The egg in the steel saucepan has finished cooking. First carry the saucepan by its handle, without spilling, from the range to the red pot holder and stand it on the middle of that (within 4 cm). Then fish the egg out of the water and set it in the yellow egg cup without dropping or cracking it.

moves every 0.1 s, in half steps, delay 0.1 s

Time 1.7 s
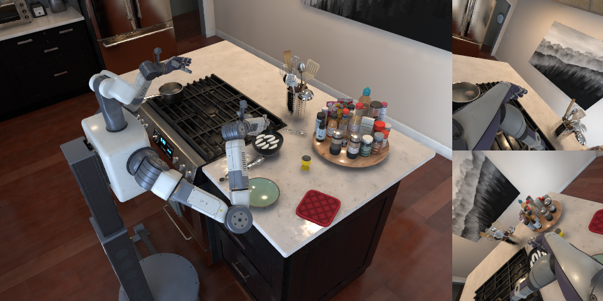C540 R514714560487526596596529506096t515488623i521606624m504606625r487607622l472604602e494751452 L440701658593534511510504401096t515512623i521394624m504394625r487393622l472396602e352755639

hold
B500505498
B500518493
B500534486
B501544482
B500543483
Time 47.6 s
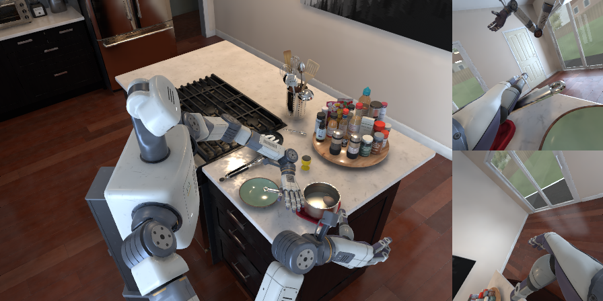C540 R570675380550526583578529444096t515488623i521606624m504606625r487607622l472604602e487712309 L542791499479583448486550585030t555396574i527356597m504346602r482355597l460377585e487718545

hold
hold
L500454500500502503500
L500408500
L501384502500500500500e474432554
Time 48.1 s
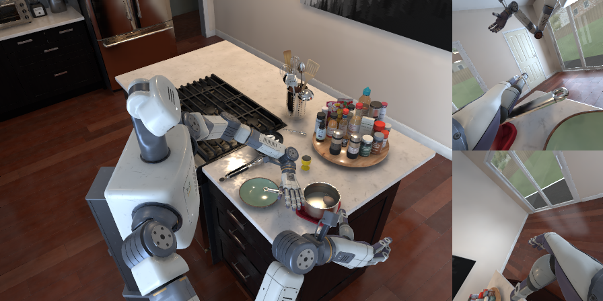C540 R570675380550526583578529444096t515488623i521606624m504606625r487607622l472604602e487712309 L543782500478583448486550586030t555396574i527356597m504346602r482355597l460377585e485713550

L499388498e478434546
L500386500
L502396499
L503434500
L501474502
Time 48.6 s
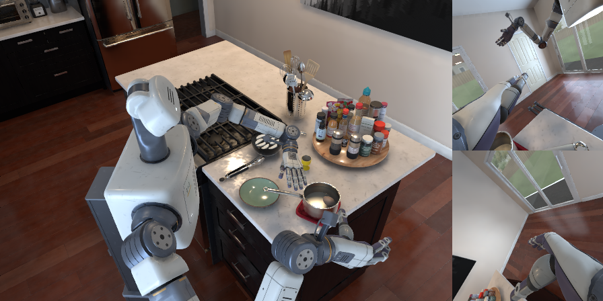C540 R570675380550526583578529444096t515488623i521606624m504606625r487607622l472604602e487712309 L542756499479583449486549586030t555396574i527356597m504346602r482355597l460377585e479699559

L500498500
hold
hold
Lt510508504i500505505m500503502r500502502
Lt523533520i499514514m501510509r500521515l501507507
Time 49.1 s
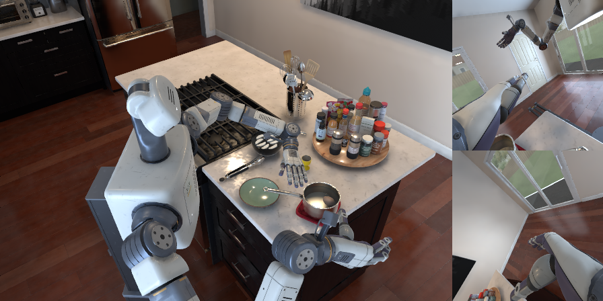C540 R570675381550526583578529444096t515488623i521606624m504606625r487607622l472604602e487712309 L542756499478583448486550585030t557397575i527358598m504347603r482355598l460377585e479699559

Lt514562538i498528523m502525518r504572519l506543520
Lt480585544i497529520m502538519r507597485l516576501
Lt442585530i498520512m501535513r507576451l516571470
Lt447557512i499512505r504532452l505540458
Lt465526500m500508501l506510473
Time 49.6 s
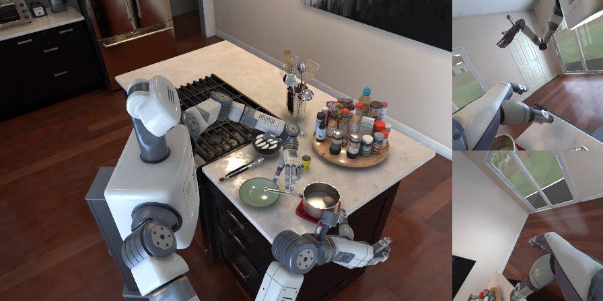C540 R570675381550526583578529444096t515488623i521606624m504606625r487607622l472604602e487712309 L542756499478583448486550585095t528502626i524392623m506391625r490460572l475461570e479699559

Lt489511497r500500494l504500493
Lt495504498l502499496
Lt498496500i500504501m500504500
L515500503504508492500t499486501i500516501m500512500
L531500506509518480500t500486501i500516501m500512500
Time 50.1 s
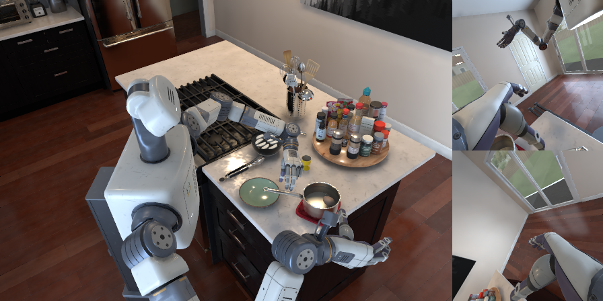C540 R570675381550526583578529444096t515488623i521606624m504606625r487607622l472604602e487712309 L543756500479584449488549586092t515507624i524401625m506398625r490460566l479461560e480700558

L542500508512524473500t500490501i500512500m500512500
L545500508513526472500t500493500i500505500m500511500
L545500508513526472500t500499498i500504500m500505500
L542500508512526473500t500499498m500505500
L542500508512526473500t500501500i500503500m500504500
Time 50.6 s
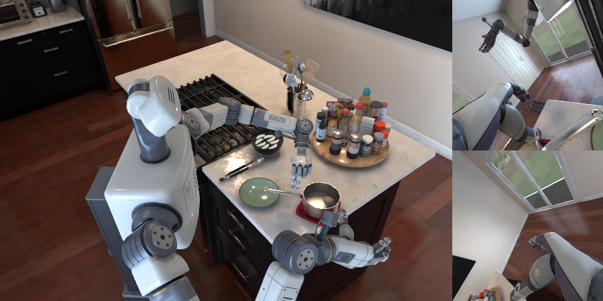C540 R570675380550526583578529444096t515488623i521606624m504606625r487607622l472604602e487712309 L555756502491592462519539590066t515495624i524415625m506413625r490460566l479461560e491702552

L542500508513526472500t500487500i500508500m500509499r500500498l500500498e539494479
L542502508513526472500t500497500i500501500m500501500r500500499l501500500
L542502508513524472500i500497500m500498500r500500501
L542502508513524472500r500500501l500500501
L542500508512524473500
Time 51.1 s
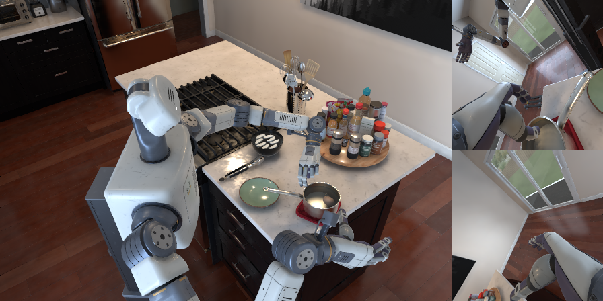C540 R570675380550526583578529444096t515488623i521606624m504606625r487607622l472604602e487712309 L567757505508596473548520586061t515491624i524415625m506416625r490460566l479461560e500701547

L542500508512526473500
L543502509513526472500
L541504510514524473500
L540502509513524472500
L539506510512524473500
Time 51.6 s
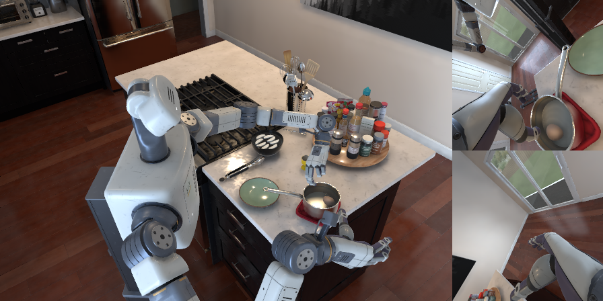C540 R570675380550526583578529444096t515488623i521606624m504606625r487607622l472604602e487712309 L578757507526594480568497573062t515492624i524415625m506415625r490460566l478461560e506700542

L537512509511524476500
L527532504509516483500
L514554502505508491500
L504550502e504510489
hold
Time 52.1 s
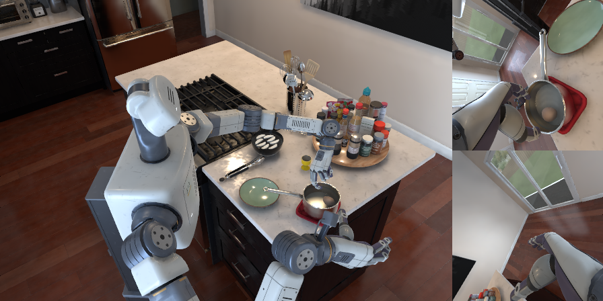C540 R570675380550526583578529444096t515488623i521606624m504606625r487607622l472604602e487712309 L584766509536591482575483563062t515492624i524415625m506415625r490460566l478461560e510702538

hold
hold
L505532491499498498500
L511564481
L511574478
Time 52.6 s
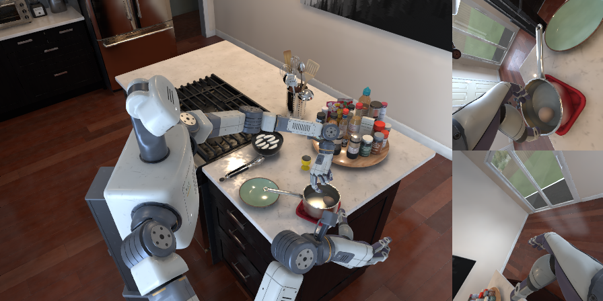C540 R570675381550526583578529444096t515488623i521606624m504606625r487607622l472604602e487712309 L585772507537591481575483564062t515492624i524415625m506415625r490460566l478461560e511705535

L509560485
L504548489
L499536493
L499520496
hold
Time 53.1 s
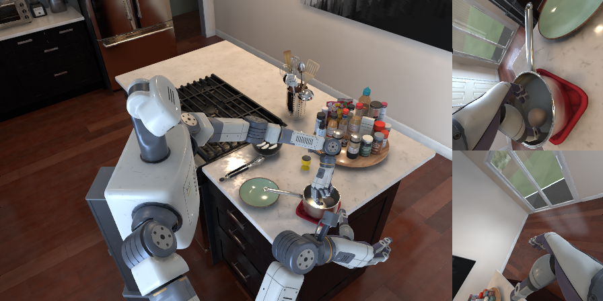C540 R570675380550526583578529444096t515488623i521606624m504606625r487607622l472604602e487712309 L587784504537591481575483564062t515492624i524415625m506415625r490460566l478461560e514709528

hold
hold
hold
hold
L502504499
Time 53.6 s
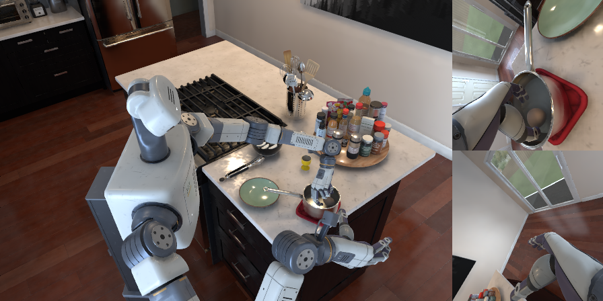C540 R570675380550526583578529444096t515488623i521606624m504606625r487607622l472604602e487712309 L587784504537591482575483564062t515492624i524415625m506415625r490460566l478461560e514709528

L503508500500498500500
L503512498
L502512499
L502512499
L502512499
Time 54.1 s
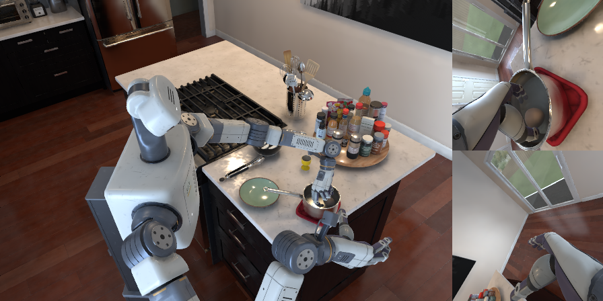C540 R570675380550526583578529444096t515488623i521606624m504606625r487607622l472604602e487712309 L587787504537591482574483565062t515492624i524415625m506415625r490460566l478461560e515710526

L500512497
L500510497
L502512499
L502512499
L500512497
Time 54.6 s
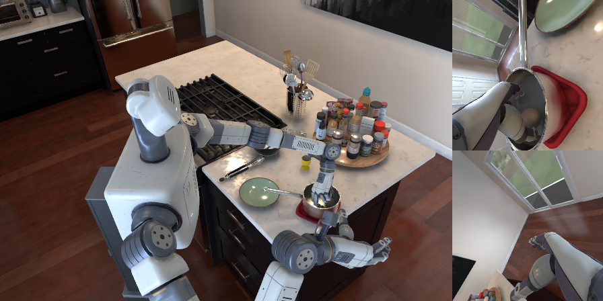C540 R570675380550526583578529444096t515488623i521606624m504606625r487607622l472604602e487712309 L588790503537591482574483565062t515492624i524415625m506415625r490460566l478461560e516711523

L500512497
L499512496
L500510497
L500508497
hold
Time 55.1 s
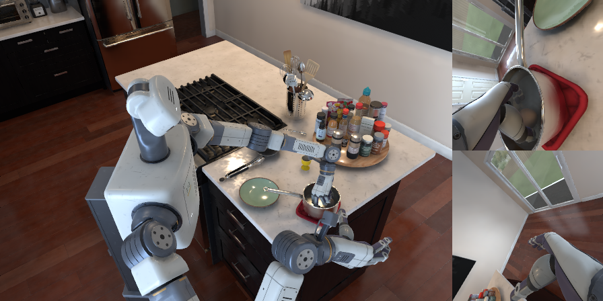C540 R570675380550526583578529444096t515488623i521606624m504606625r487607622l472604602e487712309 L587792503537591482574483565062t515492624i524415625m506415625r490460566l478461560e517712521

hold
hold
Lt500495500i500505500m500505500
hold
Lt500495500i500505500m500505500
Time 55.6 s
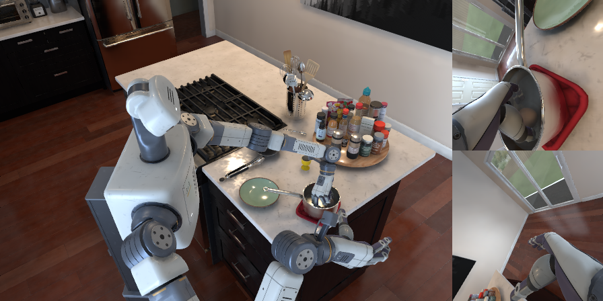C540 R570675380550526583578529444096t515488623i521606624m504606625r487607622l472604602e487712309 L587792502537591482574483565055t515488624i523418625m506419625r490460566l478461560e517712521

Lt500496500i500505500m500505500
Lt500496500i500505500m500505500
Lt500496500i500505500m500505500
Lt500496500i501505500m500504500
Lt500496500i501505500m500504500
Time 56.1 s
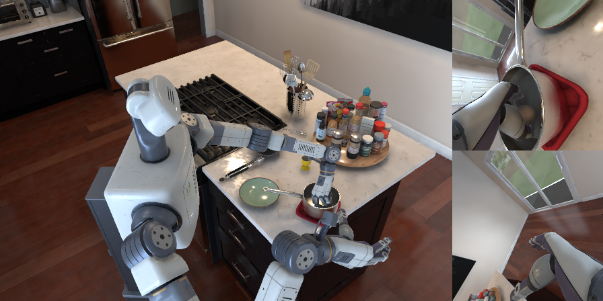C540 R570675380550526583578529444096t515488623i521606624m504606625r487607622l472604602e487712309 L588792502537591482574483565042t515483624i523425625m506426625r490460566l478461560e517712521

Lt500496500i500504500m500504500
Lt500501500i500505500m500499500
Li500505500
Li500505500
Li500505500
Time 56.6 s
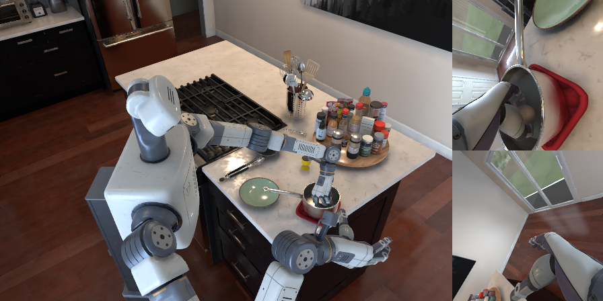C540 R570675380550526583578529444096t515488623i521606624m504606625r487607622l472604602e487712309 L588792502537591482574483565040t515484625i524432625m506426625r490460566l478461560e517712521

Lt500495500i500501500m500501500
Lt500493499i499501499m500503499r500500498l501500498
Lt500493499r500500497
Lm500502500r500500497l501500497
Lt500494499r500500497
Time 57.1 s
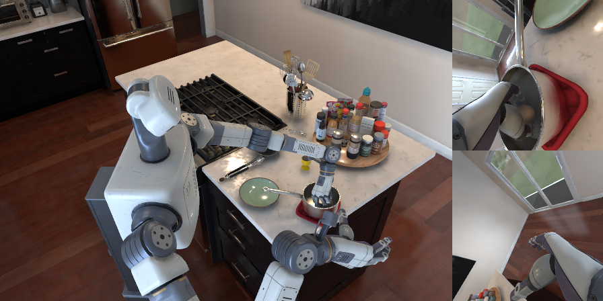C540 R570675380550526583578529444096t515488623i521606624m504606625r487607622l472604602e487712309 L588792502537591482574483565037t515481624i523432625m506427625r490460563l479461558e517712521

Li500504500m500503500l500500498
Lt501493499r500499498l500500498
Lr500499498
Ll500499498
Lr500499498
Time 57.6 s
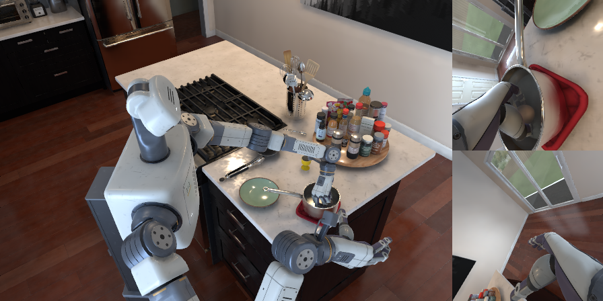C540 R570675380550526583578529444096t515488623i521606624m504606625r487607622l472604602e487712309 L588792502537591482574483565036t515481624i524432626m506427625r490459560l479460555e517712521

L501502502
hold
L500502500
hold
hold
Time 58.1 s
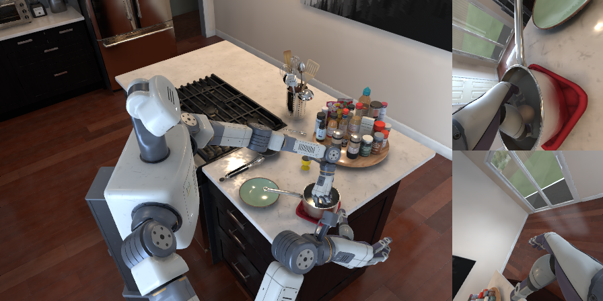C540 R570675380550526583578529444096t515488623i521606624m504606625r487607622l472604602e487712309 L588793503537591482574483565036t515481624i524432626m506427625r490458559l479460554e517712520

L500480503501500502500
L499454506
L499434508
L498426507500502500500e488468546
L498424507502504499500
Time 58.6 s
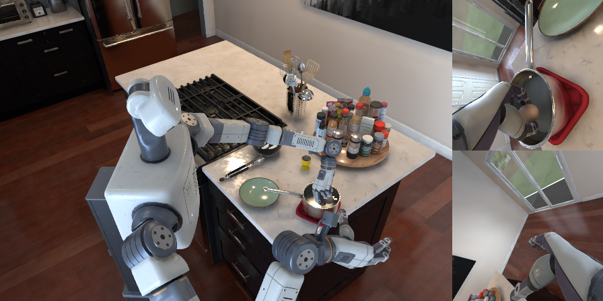C540 R570675381550526583578529444096t515488623i521606624m504606625r487607622l472604602e487712309 L587781504537591483574483565036t515481624i524432626m506427625r490458559l479460554e514708529

L496428508504506499500
L495446517512512496500
L493468526518518491500t500491499i499505499m500504499r499499499l500499499
L490484533524522489500r499499498
L489488534526524487500t500490499m500505499l500499498
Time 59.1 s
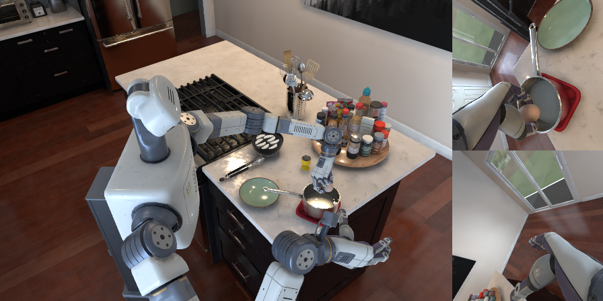C540 R570675380550526583578529444096t515488623i521606624m504606625r487607622l472604602e487712309 L586769509540591489580471552036t515480624i524432626m506427625r490458558l478459553e511702537

L490490533526524487500i499506499r500499498
L489490534527526489500
L489488534527526489500l500500499
L489488534527524489500t501493499i500504499m500503499
L489490534526524487500r500500501l501500501
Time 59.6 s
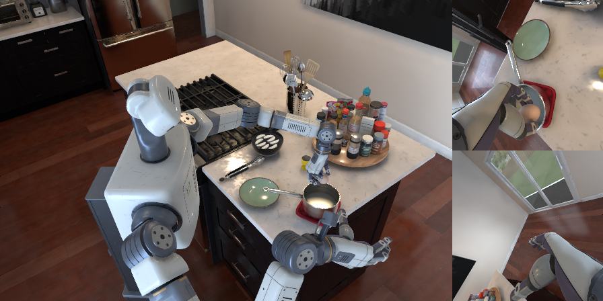C540 R570675380550526583578529444096t515488623i521606624m504606625r487607622l472604602e487712309 L583766519549587501585452524036t515481625i524432626m506427626r490457556l478458551e506698543

L489490534526524487500r500501501l501501501
L489490534526524487500t500493499r500501502
L489490534527524489500
L489490534527524489500e477480523
L489490534527524489500
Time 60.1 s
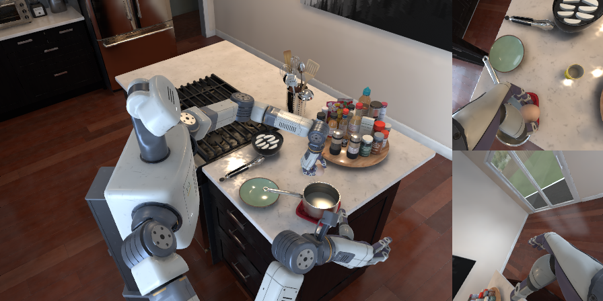C540 R570675381550526583578529444096t515488623i521606624m504606625r487607622l472604602e487712309 L581763528560580509580441492036t515481625i524432626m506427626r490458558l479459552e501694549

L490490536526524487500
L489492537526526487500
L489492537526526487500
L487492536527524489500
L487490536527524489500
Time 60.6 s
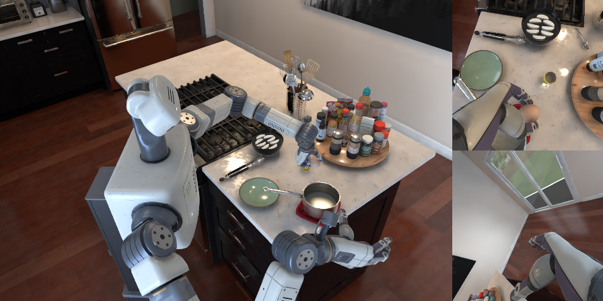C540 R570675381550526583578529444096t515488623i521606624m504606625r487607622l472604602e487712309 L579760538570570512568438461036t515481625i524432626m506427626r490458558l479459552e493690555

L489490537526524487500
L489490537526524487500
L489492537526524487500
L489492537526524487500
L489490537527524489500
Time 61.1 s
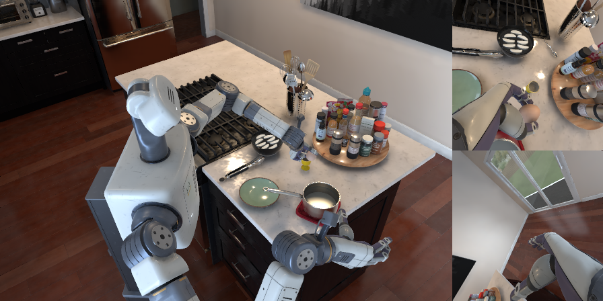C540 R570675380550526583578529444096t515488623i521606624m504606625r487607622l472604602e487712309 L576758547580559510550444434036t515481624i524432626m506427626r490458558l479459552e484687560

L489490537528526488500
L490490539527526486500
L489496537526524487500
L490498536526524487500
L489508537526524487500
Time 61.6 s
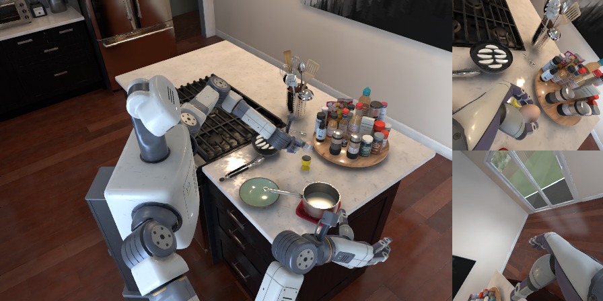C540 R570675380550526583578529444096t515488623i521606624m504606625r487607622l472604602e487712309 L574756557588548504526459413036t515481624i524432626m506427626r490458558l479459552e476684564

L490512539526524487500
L490520539526524487500
L490522539526524487500
L488524540527524489500
L490522539527524489500
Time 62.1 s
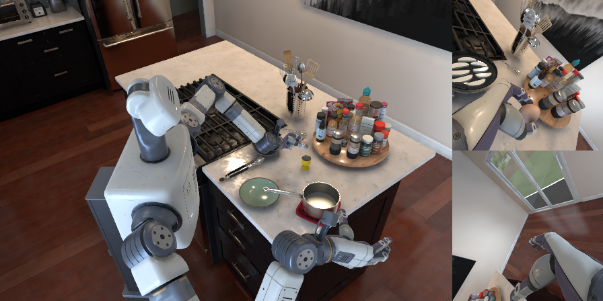C540 R570675380550526583578529444096t515488623i521606624m504606625r487607622l472604602e487712309 L571760567592538494502479402036t515481624i524432626m506427626r490458558l479459552e471684565

L490524539526526487500t502493499l500500501
L490524539526526487500
L490522539527524486500
L491522537527524486500
L491524537527524489500
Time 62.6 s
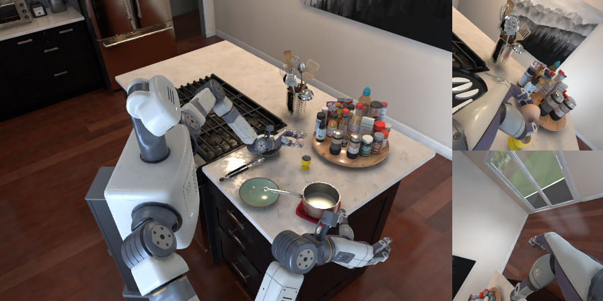C540 R570675380550526583578529444096t515488623i521606624m504606625r487607622l472604602e487712309 L569766576593530481479504402036t516481625i524432626m506427625r490458559l478459553e472690564

L490522536525522490500t500492499i499505499
L493514521515516493500t500491499m500504499r500500499l500500499
Lt500490499r500499498l500499499
Lt501492499
Lt501493499i499504499m500503499
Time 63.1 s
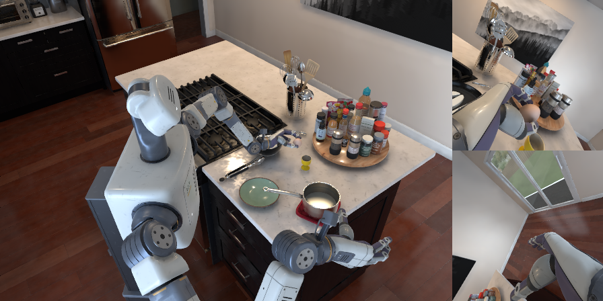C540 R570675381550526583578529444096t515488623i521606624m504606625r487607622l472604602e487712309 L568769581592528473468517407036t515480625i524432626m506427625r490457557l478458552e473694562

Lr500501501
Ll501501501
L511504491
L529512472
L542518456
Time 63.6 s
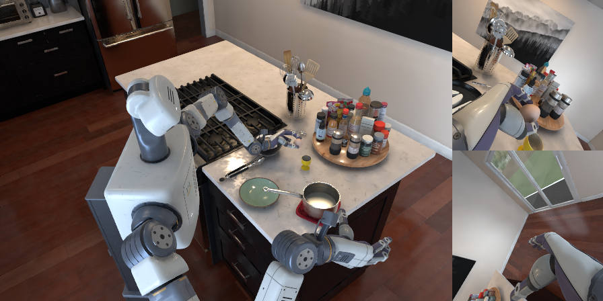C540 R570675381550526583578529444096t515488623i521606624m504606625r487607622l472604602e487712309 L570770579592528474468516407036t516481625i523432626m506427625r490458558l479459553e475696561

L547520453
L540520461500498497500e534528478
L527524473
L513528487
L503532498
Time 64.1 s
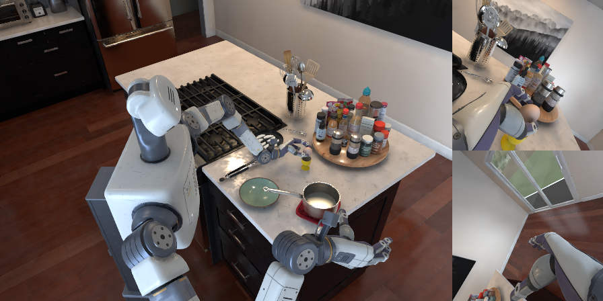C540 R570675380550526583578529444096t515488623i521606624m504606625r487607622l472604602e487712309 L579776570593527474469517406036t516481625i523432626m506427625r490458558l479459553e482703556

L500524500
L499512498
hold
hold
hold
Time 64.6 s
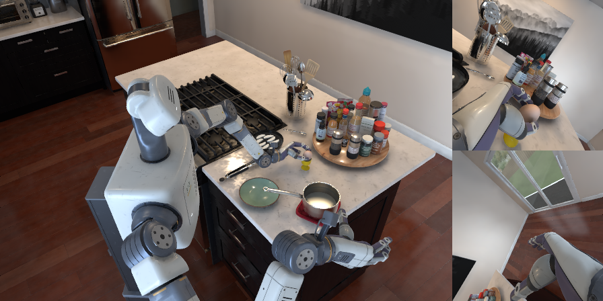C540 R570675380550526583578529444096t515488623i521606624m504606625r487607622l472604602e487712309 L579779570593527474469517406036t516481625i523432626m506427625r490458558l479459553e483706555

L500502500t499493499i500504499
L500504500
L500508500
L500508500
L500508500
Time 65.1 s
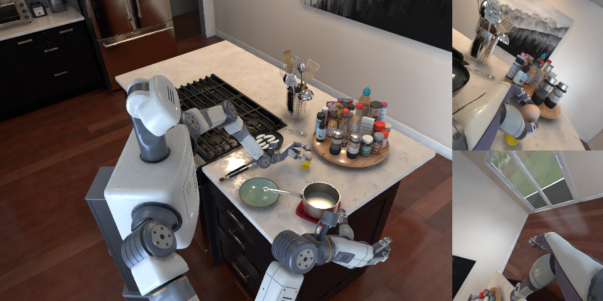C540 R570675380550526583578529444096t515488623i521606624m504606625r487607622l472604602e487712309 L579781570593527474469517406036t514481625i524432626m506427625r490458558l479459553e483707554

L498508501501500502500
L498508501
L500508500
L500500500
hold
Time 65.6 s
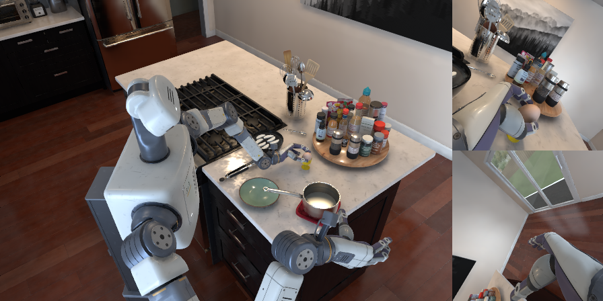C540 R570675380550526583578529444096t515488623i521606624m504606625r487607622l472604602e487712309 L578782570593528474469517407036t515481625i524432626m506427625r490458558l479459553e484708553

hold
Lt501493499
hold
hold
hold
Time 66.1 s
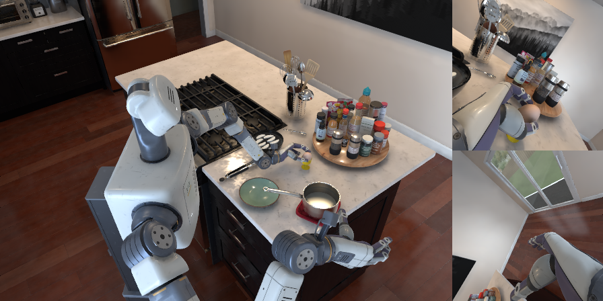C540 R570675380550526583578529444096t515488623i521606624m504606625r487607622l472604602e487712309 L578782570593528474469517407036t515481625i524432626m506427625r490458558l479459553e483708553

hold
Lt501495499i499502499m500502500
Lt500498500i500501500m500501500
Lt500501500i500499500m500499500
Lt500503500i500497500m500497500
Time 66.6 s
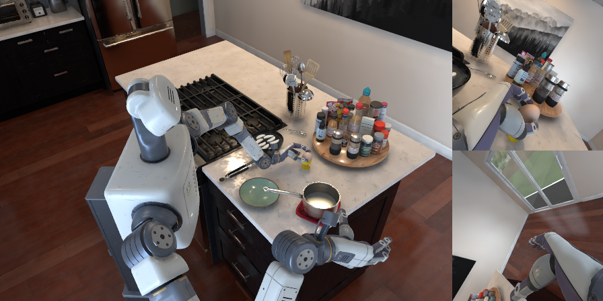C540 R570675381550526583578529444096t515488623i521606624m504606625r487607622l472604602e487712309 L578782570593528474469517406038t515482625i524432626m506427625r490458558l479459553e483708553

Lt500505500i500493500m500494500
Lt500513500i500483500m500487500r500502503l500501503
Lt500509500m500491500r500503504l500501504
Lt500505500
Li500498500r500500502l500500503
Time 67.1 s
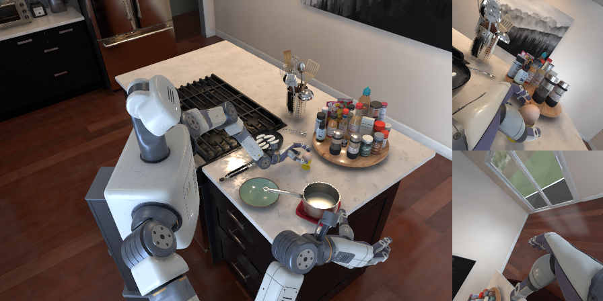C540 R570675380550526583578529444096t515488623i521606624m504606625r487607622l472604602e487712309 L578782570593528474469517406063t514493625i524415626m506415625r490461562l478460556e484708553

Lr500500502
Lt501499500r500500502
Lr500500502l501500501
hold
Lr500499501l500500501
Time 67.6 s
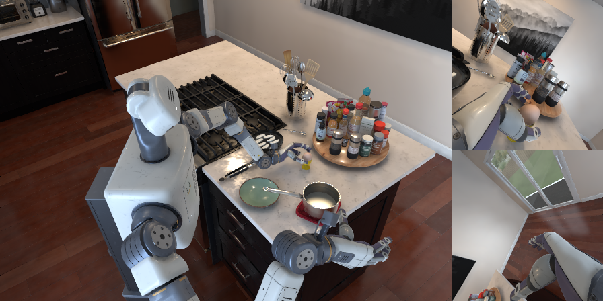C540 R570675380550526583578529444096t515488623i521606624m504606625r487607622l472604602e487712309 L578782570593528474469517407062t515492625i524415626m506415625r490461565l479460559e483708553

Lr500499501
L498498501r500499501
L490488503
L481478505
L475474507
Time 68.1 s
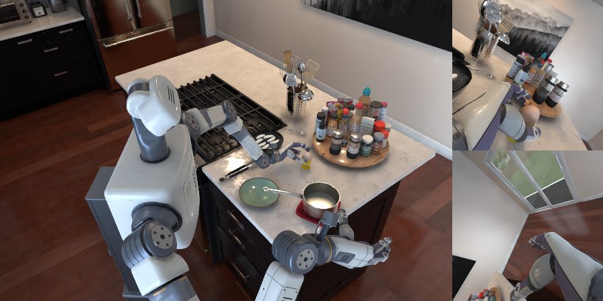C540 R570675380550526583578529444096t515488623i521606624m504606625r487607622l472604602e487712309 L576780571593528475469517406062t515492625i524415626m506415625r490460566l478460559e482705555

L471474508500502503500
L462466513502502509500
L451456516504500515500
L438448518506500521500
L431442519507500525500
